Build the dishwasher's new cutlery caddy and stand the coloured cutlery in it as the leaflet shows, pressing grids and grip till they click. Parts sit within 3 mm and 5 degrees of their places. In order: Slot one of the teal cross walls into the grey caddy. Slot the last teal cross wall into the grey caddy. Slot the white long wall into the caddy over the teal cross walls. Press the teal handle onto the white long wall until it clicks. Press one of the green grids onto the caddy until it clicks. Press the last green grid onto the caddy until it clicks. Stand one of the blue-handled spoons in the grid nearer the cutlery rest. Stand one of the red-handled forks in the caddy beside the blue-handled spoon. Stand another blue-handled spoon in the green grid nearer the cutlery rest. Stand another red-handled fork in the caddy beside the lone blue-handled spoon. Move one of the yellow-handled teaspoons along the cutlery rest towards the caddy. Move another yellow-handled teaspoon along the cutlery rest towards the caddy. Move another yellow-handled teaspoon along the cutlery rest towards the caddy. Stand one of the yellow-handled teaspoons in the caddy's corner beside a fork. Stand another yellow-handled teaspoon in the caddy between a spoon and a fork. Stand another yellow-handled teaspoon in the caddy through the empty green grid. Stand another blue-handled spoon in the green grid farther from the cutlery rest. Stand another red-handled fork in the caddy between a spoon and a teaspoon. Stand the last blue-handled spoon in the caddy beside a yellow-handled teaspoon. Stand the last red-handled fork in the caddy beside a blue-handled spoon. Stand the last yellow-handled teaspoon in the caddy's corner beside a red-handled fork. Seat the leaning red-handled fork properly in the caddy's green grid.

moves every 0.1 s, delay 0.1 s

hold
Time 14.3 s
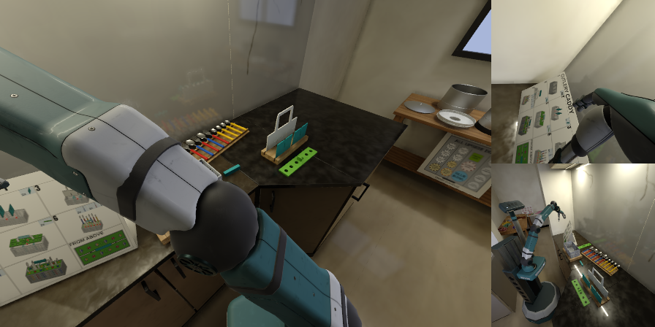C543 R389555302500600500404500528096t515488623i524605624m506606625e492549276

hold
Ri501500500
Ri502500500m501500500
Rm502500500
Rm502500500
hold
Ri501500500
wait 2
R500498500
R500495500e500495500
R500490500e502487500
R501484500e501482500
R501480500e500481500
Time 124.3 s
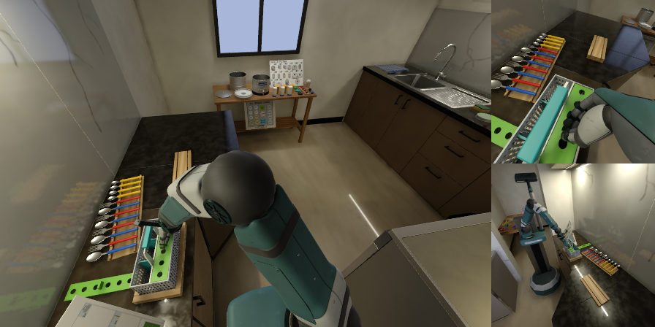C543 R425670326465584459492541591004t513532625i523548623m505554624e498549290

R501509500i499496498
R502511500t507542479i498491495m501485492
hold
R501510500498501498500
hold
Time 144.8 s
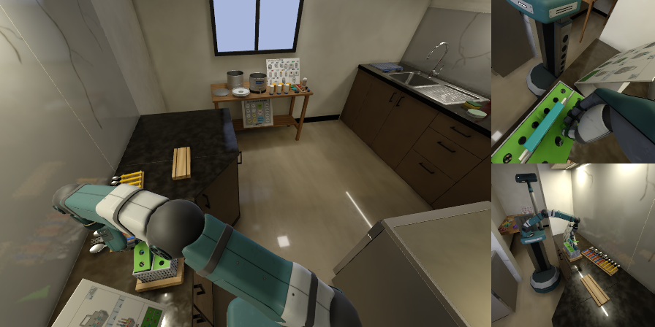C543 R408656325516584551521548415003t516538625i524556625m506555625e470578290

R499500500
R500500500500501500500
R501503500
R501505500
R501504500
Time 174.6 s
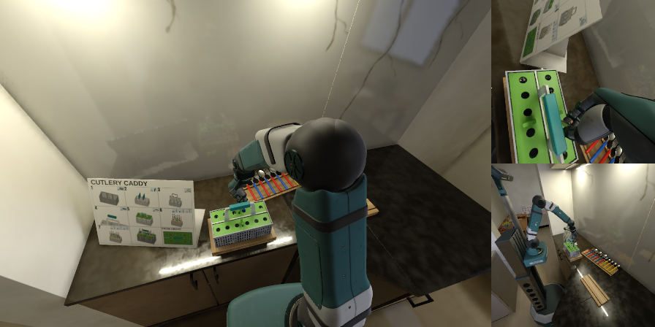C544 R499659361537590478436542565002t516538624i524556627m506554625e526541296

hold
hold
R500500500500500500500
hold
hold
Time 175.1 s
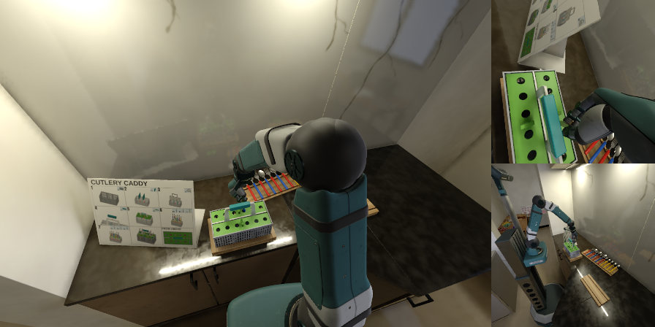C544 R499659362536591478437541565002t515538624i524556627m506554625e526541296

hold
Rt498508497
Rt499504499i499495499m500498499
Rt500499500i500501500m500501500
Rt500498500i500503500m500503500
Rt500496500i500505500m500505500
Rt500496500
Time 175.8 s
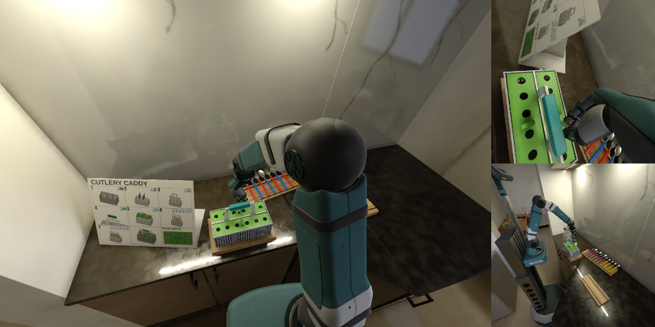C543 R499659362537590478437541565007t515536624i524559627m506557625e526541296

Rm500502500
Rt500499500i500502499m500501500
Ri500500499
R502492500498500499500
R506480501
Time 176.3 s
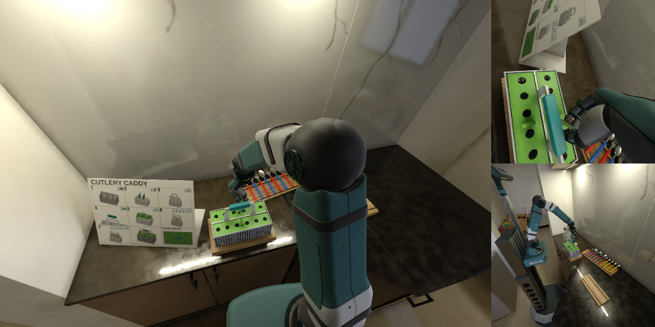C544 R500657361537590476437543564012t515533624i524561626m506560625e526540296

R507474507499498499500m500501501
R505474514500495498500i500499500
R501488522500491497500i500499499
R498508527500486497500t500499500
R496519529501483496500t500492500i500507500m500507500
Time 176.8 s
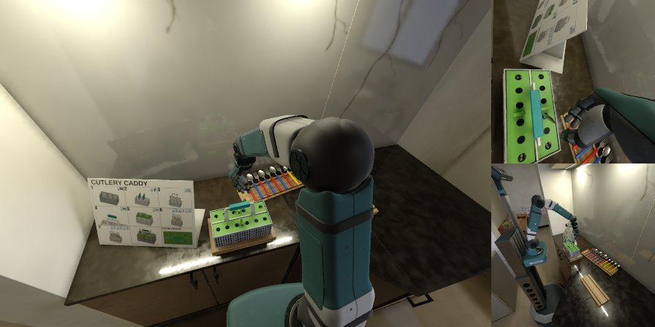C543 R501652372545588484429546553012t515533625i524560625m506561626e526542298

R496521529501482496500
R496520530501482496500t500494500i500506500
R496519531502482497500
R496520531502482497500
R497520531501482497500
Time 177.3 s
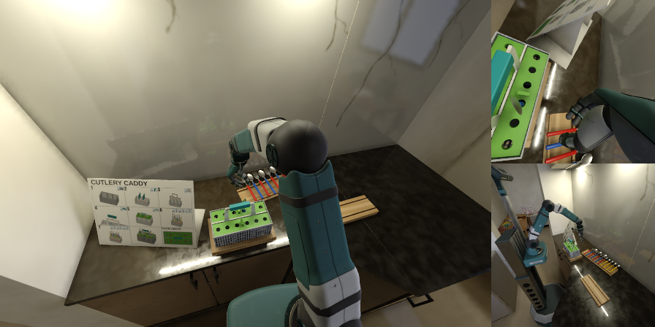C543 R499663390554584502418551526026t515526624i524567625m506567626e521553314

R497521532501482497500
R497523532501482497500
R497524532501482497500
R496523531502482497500
R496521530502482497500
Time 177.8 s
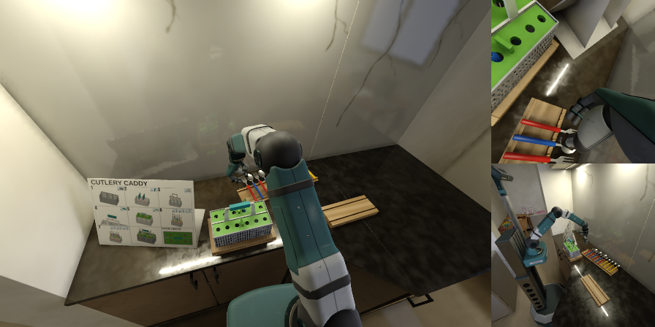C544 R497674407555581520417556501026t515526625i524567625m506567626e517569328

R497518528501482497500
R498515527501482497500
R498512525501483497500
R498513522501484498500
R499516519502486498500
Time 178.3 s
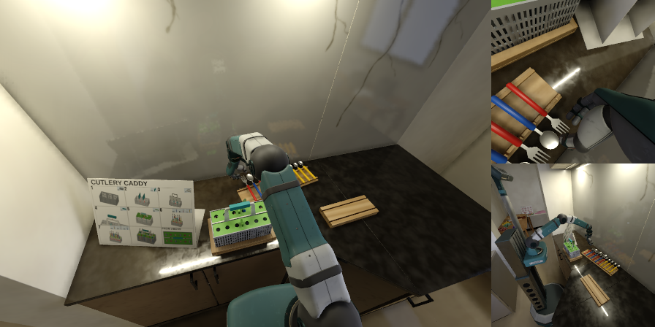C543 R496682422550578538425561475026t515526625i524567625m506567626e515585337

R500517513501490499500
R500516506500495499500
R500511502
R500505500501499500500
hold
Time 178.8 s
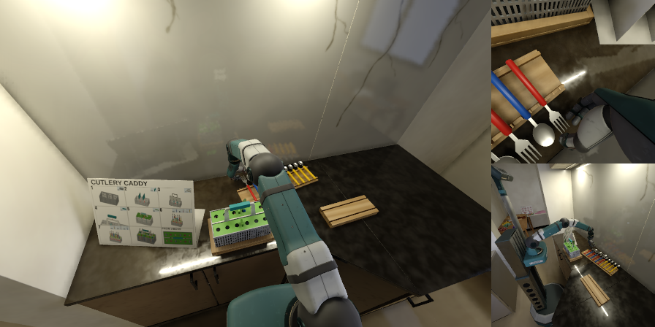C544 R495689426547576544429562468026t515526625i524567625m506567626e515592339

hold
hold
R501507501
R501514501
R501516501
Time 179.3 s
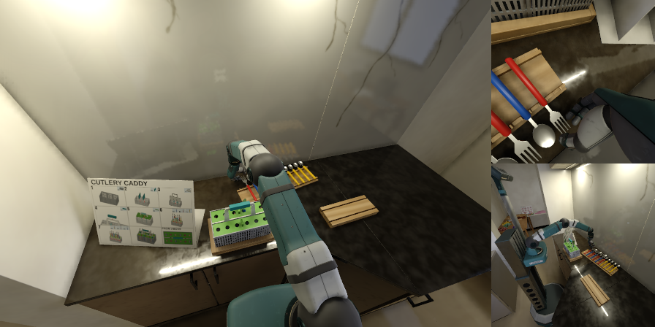C544 R496693426547576544429562468026t515526625i524567625m506567626e514594340

R501514500
R502510500
R503507501
R504504502500501500500
R504501502t500506500i500495500m500494500
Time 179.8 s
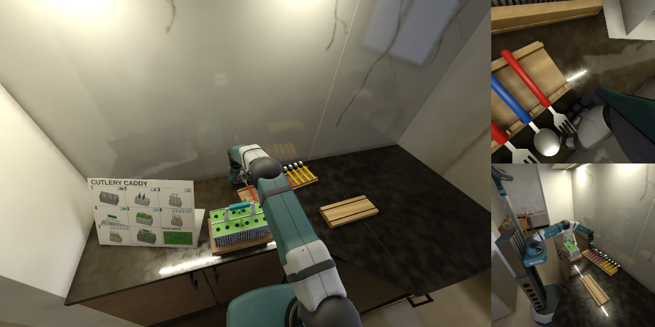C544 R497698427548576544428562469026t515526625i524567625m506567626e515598341

R503499501
R502499501t500506500i500495500m500494500
Rt500503499i500499500m500498499
R501500500t500506498i499497499m500497498
Rt500502499i500499499m500498499
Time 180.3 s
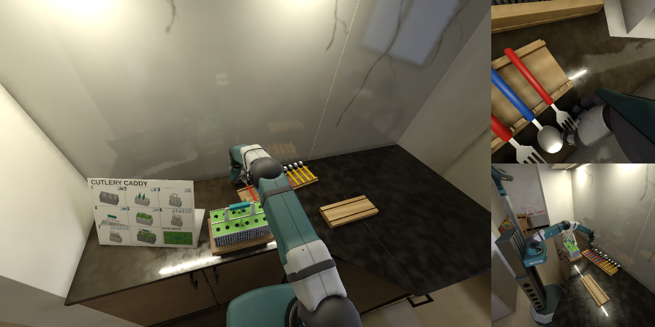C544 R498697427548576544428563469013t515533624i524562625m506561625e515598341

Rt500504499i499497499m500497499
Rt501506498i500497499m500496499
Rt500501501i500498501m500497501
hold
Rt499498502i500499501m500498501
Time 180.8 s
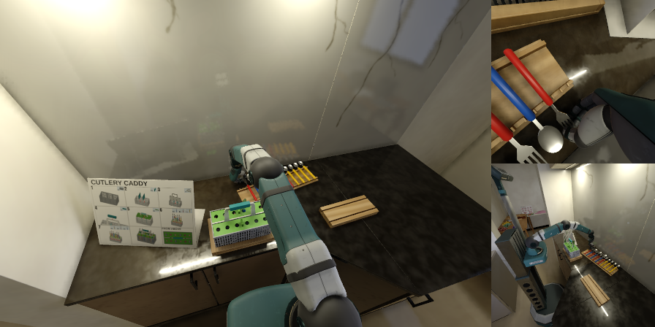C543 R498697427548576544428563469006t515536624i524559625m506556625e515597341

Rt500502501i500496500m500496500
Rt500504500i500495500m500495500
Rt500505500i500495500m500495500
Rt500505500i500495500
Rt500502499i500499499m500499499
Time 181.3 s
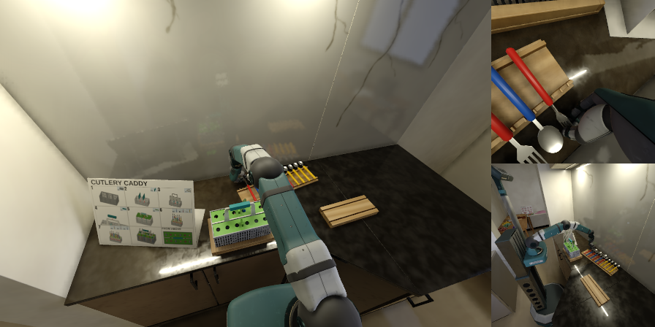C543 R498697427548576544428563469000t515539625i524554626m506552626e515597341

Rt501506498i499498499m500497498
Rt501510496i499497498m500496497
hold
Rt501510497i499496499m500495498
hold
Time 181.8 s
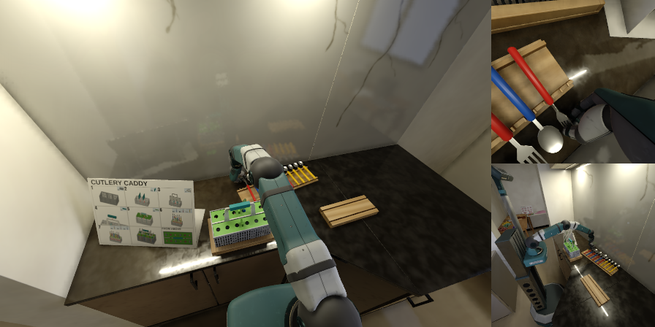C543 R498697427548576544428563469000t516540624i523554625m507553625e515597341

R500498500
R499491500m499494497
R499483499500501500500
R500478499
R500477500
R500486500
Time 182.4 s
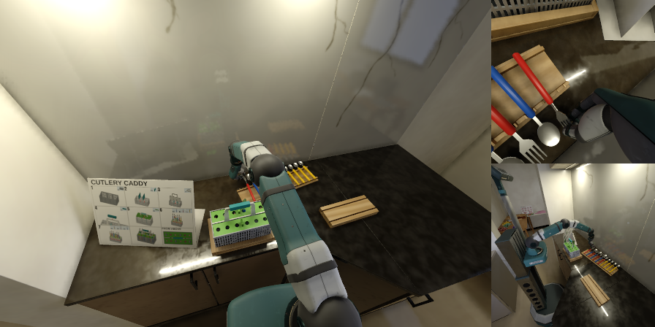C543 R498690427548576544428562470000t516540624i523554626m506551625e516592340

R500495500500500500500
hold
hold
R501489498
R500477495501501501500t500509497i499494498m499497499
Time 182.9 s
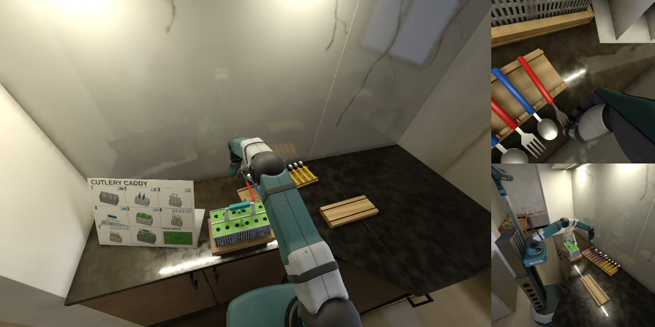C544 R498687427548576544428562470000t516540624i523554626m506551625e516589339

R498470487504502502500
R496469477506502503500
R497468470506502503500
R498473468506503503500
R496494477508503505500
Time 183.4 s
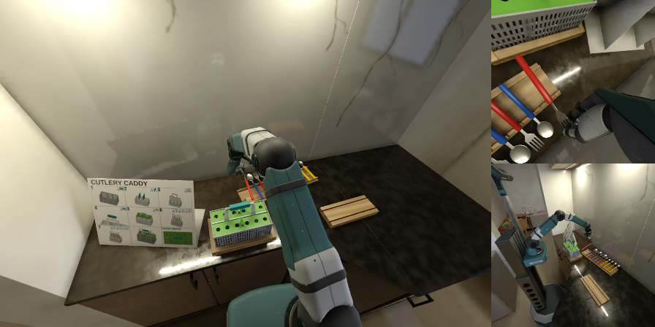C543 R497670416546574549424562478000t516540624i524554626m506551625e518566326

R493516487510502505500
R495523490508501504500
R498518487505500503500
R494501484503499502500
R487484484501498501500
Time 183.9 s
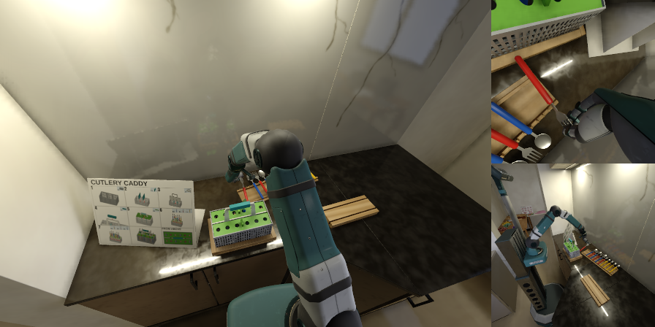C544 R493676407541569559419558488000t516540624i524554626m506552625e517561322

R484471484499500502500t499509497
R486464482498504503500
R488461480497507504500
R491463477497508505500
R492465474497508505500
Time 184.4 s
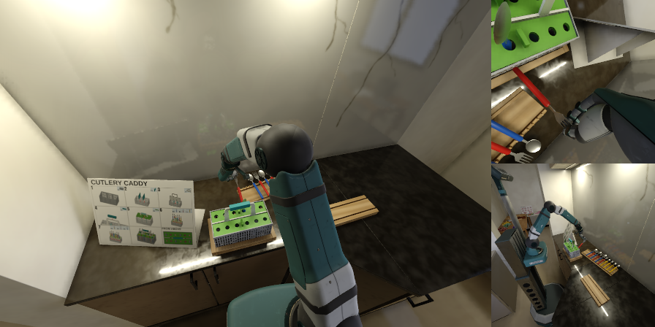C543 R486657396541573554415552494000t515540624i524554626m506551625e518550309

R494467471497508505500
R496469468497509505500
R497471468497509505500
R502469481500508505500
R507468495503508506500
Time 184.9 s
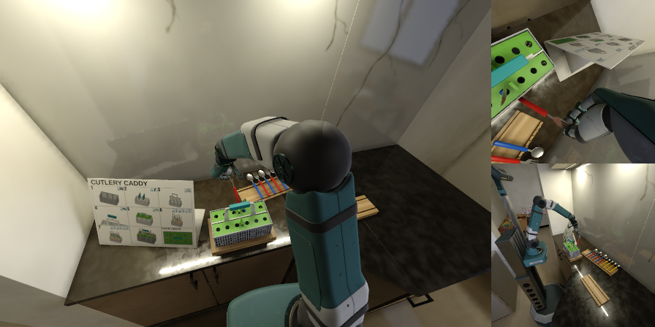C543 R484642381541579546411544504000t515540624i524554626m506551625e524539292

R513476499506510508500
R518485497508511509500
R523488496508512510500
R525488497508512510500
R524490497509512510500
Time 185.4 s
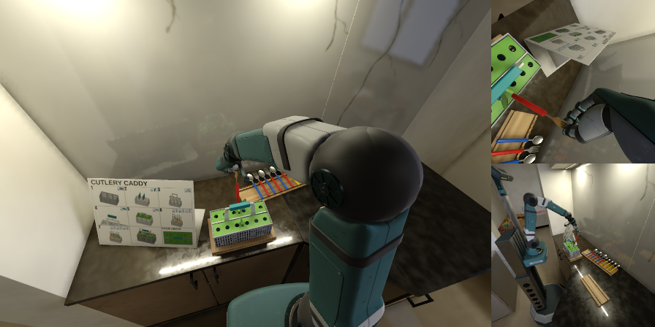C543 R493631380538579548408527528000t515540624i524554626m506552625e533534279

R522492497509511510500
R519493498508509509500
R515495498507507507500
R510500495504505505500
R507504491502502503500
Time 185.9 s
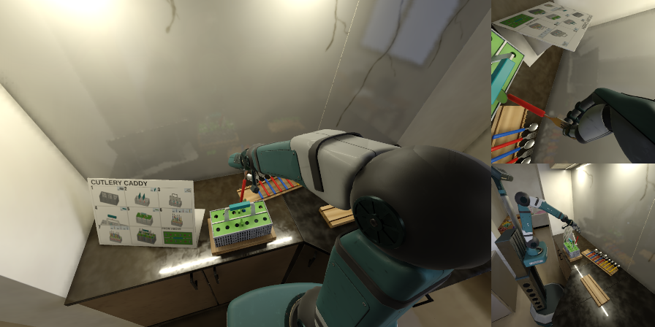C543 R502627378534577554412506546000t515540624i523553626m506552626e537533270

R504503494501501501500
hold
R501501500
hold
hold
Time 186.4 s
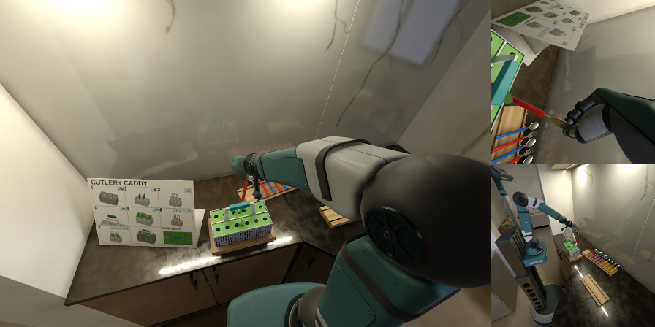C543 R504628376533577554412504548000t515540624i523553626m506552626e538533269

hold
hold
hold
hold
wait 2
R511499506500503500500
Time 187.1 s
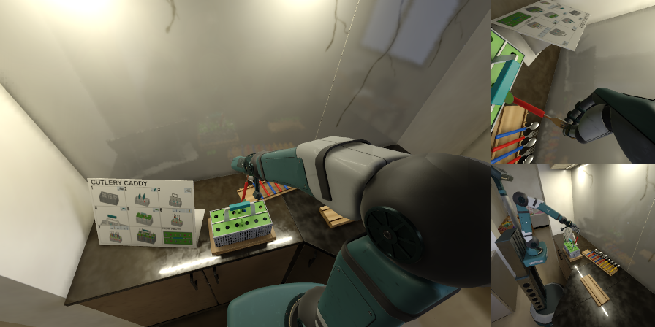C543 R504628376533577554412504548000t515540624i523553626m506552626e538533269

R522499511500506500500
R521499511500505500500
R516499508500504500500
R510499504
hold
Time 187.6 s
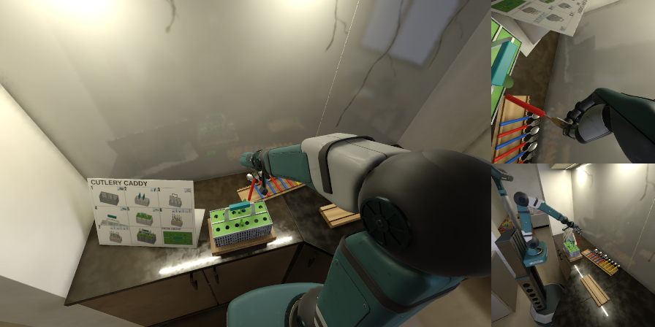C543 R513628380538577551417504555000t515540624i523553626m506552626e538533270

hold
hold
hold
R501500500500500500500
hold
hold
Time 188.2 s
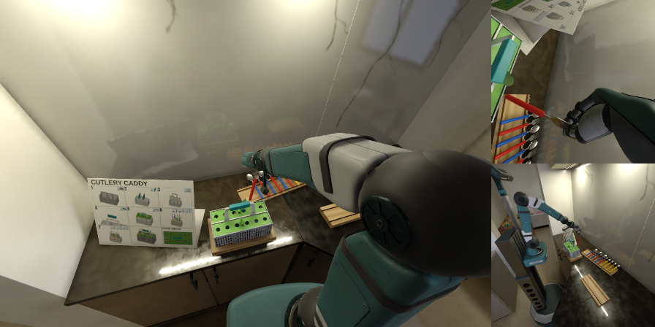C543 R513628380538577551417504555000t515540624i523553626m506552626e538533270

hold
R494501498502496498500
R488502495504493496500
R485502492505491495500
R485501492505491495500
R488501494504493496500
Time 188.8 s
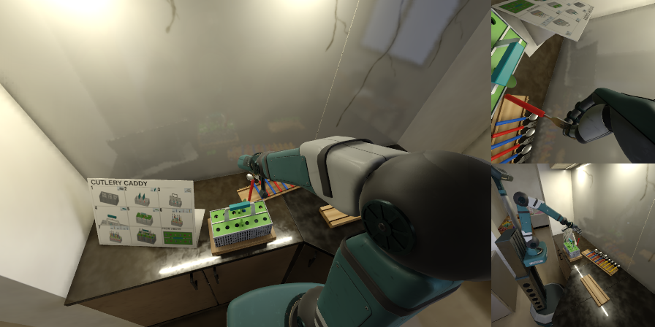C543 R508628378536572559411507546000t515540624i523553626m506552626e538533269

R491501496503495498500
hold
R498500499500499500500
hold
hold
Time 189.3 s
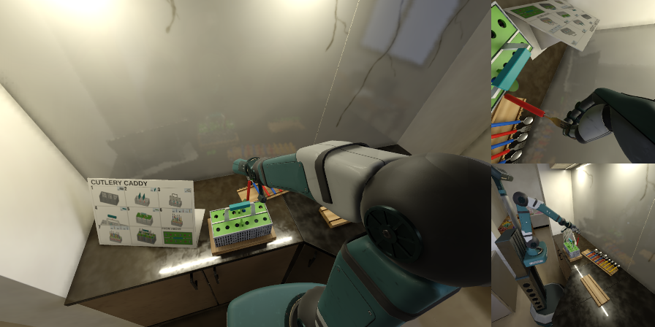C543 R505629377534568564409508540000t515540624i523553626m506552626e538533269

hold
hold
hold
R508501490500501500500
R515503482
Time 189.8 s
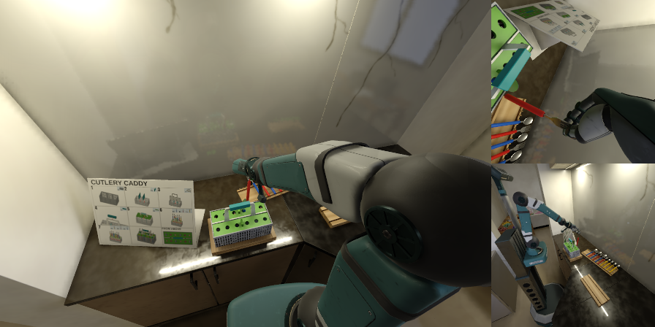C544 R505629376535569564409508541000t515540624i523553626m506552626e538533267

R514504483500502500500
R510506489
R506505495
hold
hold
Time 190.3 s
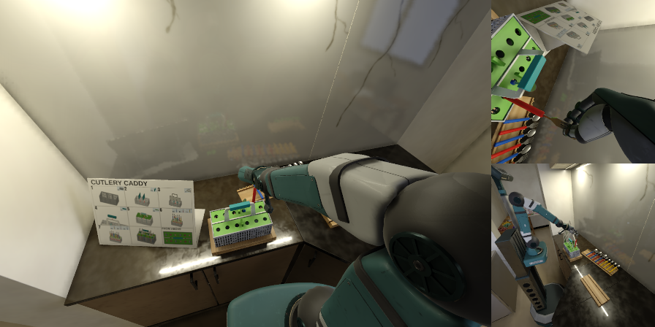C543 R511631370536568563410508543000t515540624i523553626m506552626e540532263

R501500501500500500500
R500500501
hold
hold
R499502501
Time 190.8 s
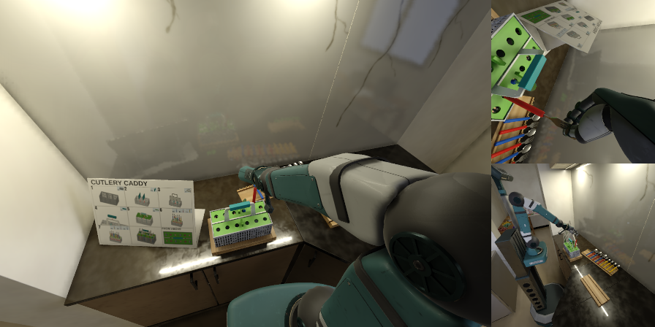C543 R511631370536568563410508543000t515540624i523553626m506552626e540532263

R498505503
R498506504
R499506503
R500505501
R500504499
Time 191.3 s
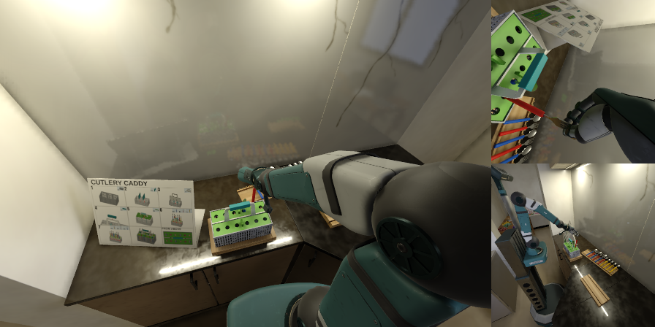C543 R510634371536568563410508543000t515540624i523553626m506552626e539532267

hold
hold
hold
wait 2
R499503499497502502500
R498505497494504504500
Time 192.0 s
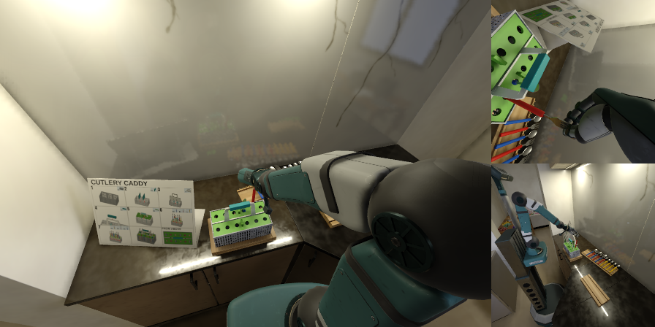C543 R510635371536570562410508544000t515540624i523553626m506552626e538533268

R498506496492506505500
R498506496490507506500
R498506496490508506500
R498507496490508506500
R498507496491508505500
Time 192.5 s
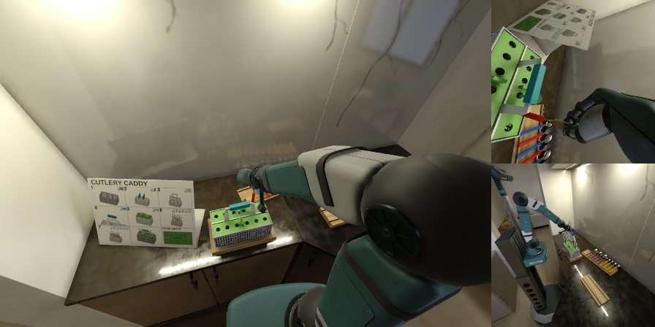C543 R509639368535583544416507554000t515540624i523553626m506552625e538533270

R498507496491508505500
R498507497491508505500
R498507497490508504500
R499507497490509504500
R499507498491509505500
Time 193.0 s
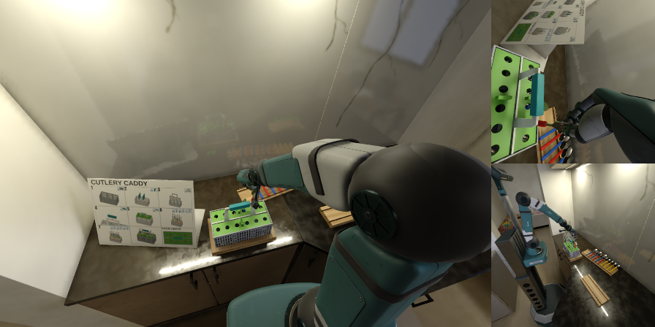C543 R508643365533592522425511565000t515540624i523553626m506551625e536533274

R498508498492509504500
R498508498491509504500
R499507498491510504500
R499507498492510503500
R499508498492510503500
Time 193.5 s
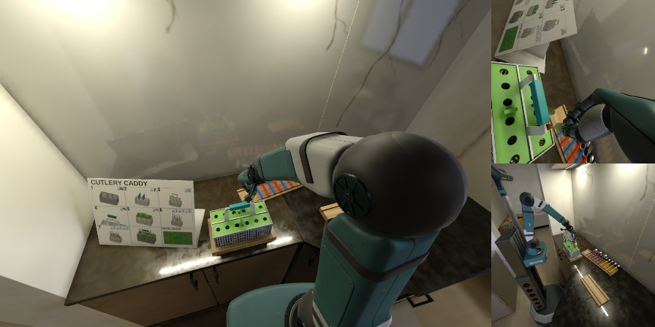C543 R508648364528596502437517576000t515540625i523553626m506551625e535534279

R499508499492510503500
R499508499492510502500
R499508499492510502500
R499508500492511502500
R500508500492511502500
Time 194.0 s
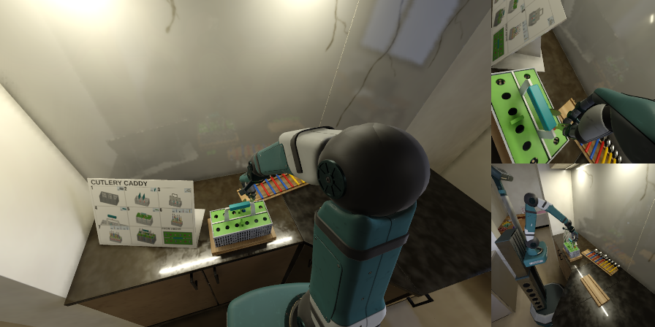C543 R507652363522596482452527584000t515539625i523553626m506551625e533536286

R500508500492510502500
R500507499493510501500
R500506499494508501500
R500505499496506501500t499510496i499494497m501498499
hold
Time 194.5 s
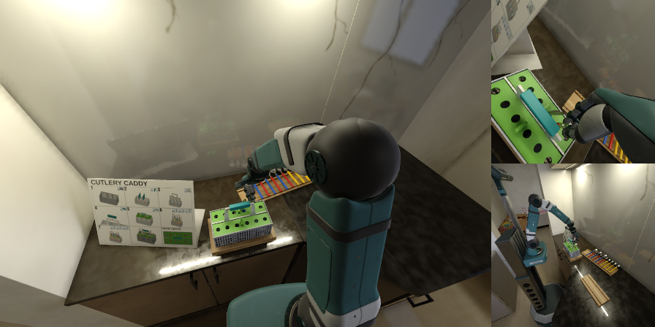C544 R507656362515593468466536587000t515539625i524554626m506551625e531538291

R499501499499501500500
Rm500499500
hold
hold
R498500499
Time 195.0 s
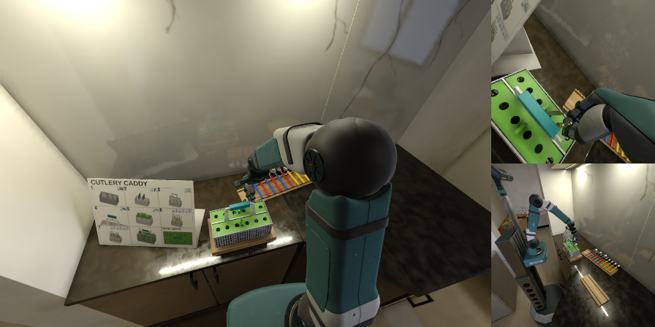C544 R507656362515593467467536587000t516539624i524554625m506551624e531538292

R497501499
R497503499
R498504499
hold
hold
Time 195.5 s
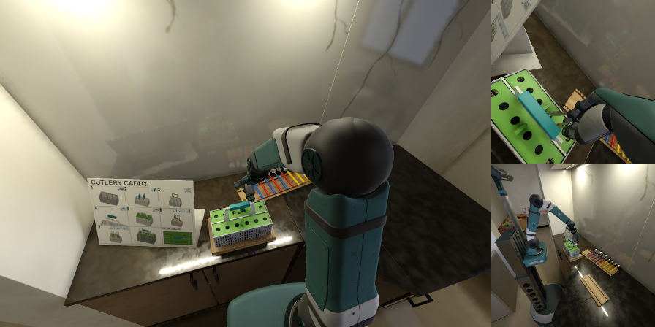C543 R507657362515593467467536587000t516539624i524554625m506551624e531539293

hold
Rt499505498i499497499
Rt500499500i500499500m500499500
Rt500498500i500502500m500502500
Rt500496500i500504500m500505500
Rt499496500i500506500m500509501
Rt499496500m500509501
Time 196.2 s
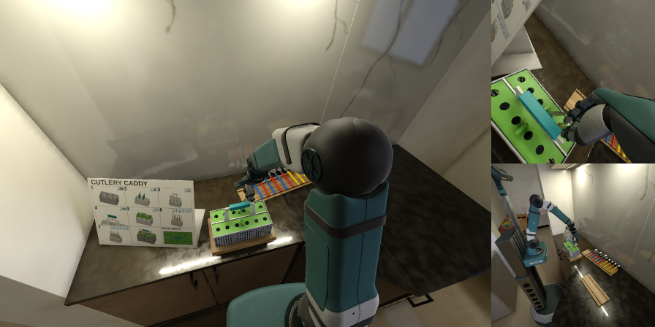C543 R507657362515593467467536587007t516534625i524557625m506555624e531539293

Rt499499500m500505501
hold
R500493500
R500480500
R499474503500497499500
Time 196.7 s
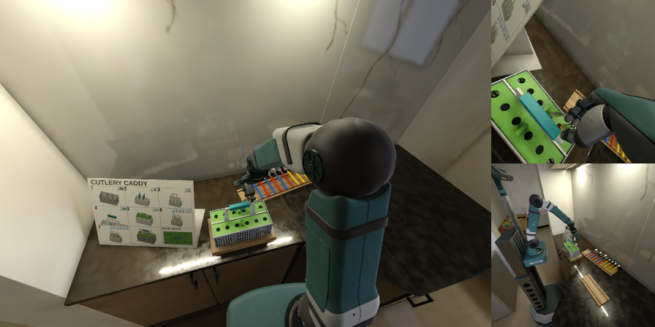C544 R507653362515593467467536587012t516533625i524560626m506560625e532538290

R499477510500492498500
R498489517500487496500
R497504521500484495500
R497514522500483495500t500493500i500507500m500508500
R497516523500483495500
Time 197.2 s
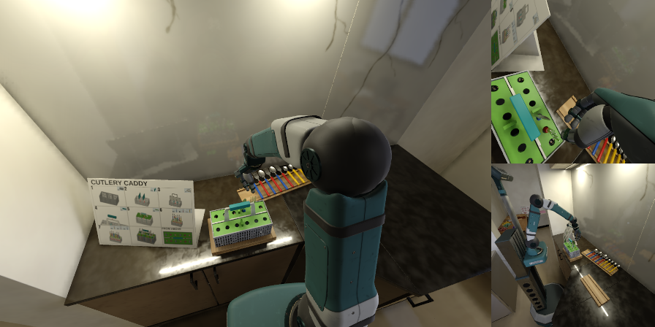C543 R506650371529592472449539577014t515532625i524561626m506561625e530540296

R497515523501483496500
R497514523501482496500
R497514523501482496500
R498514523501482496500
R498514522501482496500
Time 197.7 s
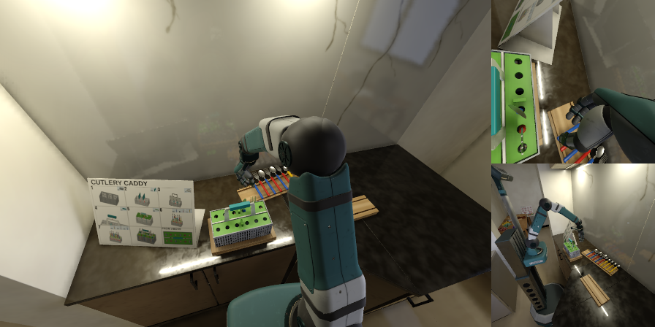C543 R505658385544588486430544556026t515527625i524567626m506568625e526548309

R498514523500483496500
R498515524500483496500
R498517524501482496500
R498518523501482496500
R498518523501482496500
